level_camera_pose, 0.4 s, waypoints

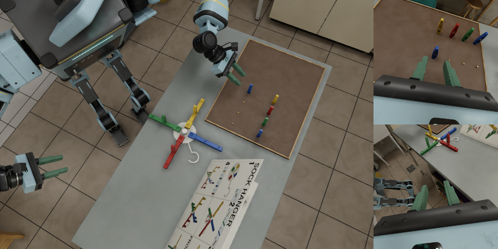R -445 886 238, 71 58 41, 50 0 -86, 37. L 179 975 609, 68 63 -36, -46 -2 -89, 37. Base. Camera 1058, -3 92 39, 100 4 0
R389722309571558541550500414037 L545744402568563464454498411037 B500500500

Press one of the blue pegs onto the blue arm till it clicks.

L547746401569563463453499411037
